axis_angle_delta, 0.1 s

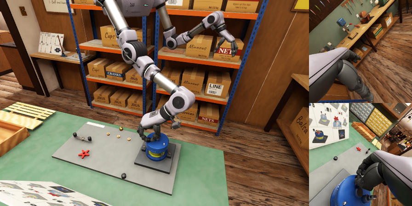R 446 -412 131, -4 -3 -100, -89 -45 5, 14, tips 16 31 124, 21 57 124, 5 64 125, -12 43 56, -28 40 50. L 531 325 354, 0 0 -100, -100 0 0, 96, tips 15 12 123, 26 -105 124, 5 -106 125, -16 -106 122, -40 -102 103. Base. Camera 708 -795 612, -45 71 -55, 83 55 4

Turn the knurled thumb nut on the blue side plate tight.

right position: 0.0 0.2 -0.2; rotation: 0.72 -0.38 0.58 0.6; gripper: 1.9; thumb: -0.1 -0.2 0.0; index: 0.0 0.5 0.0; middle: 0.0 0.1 0.0; ring: 0.0 0.0 0.0; little: 0.0 0.0 0.0
left position: 0.0 0.0 0.0
base: 0.0 0.0 0.0
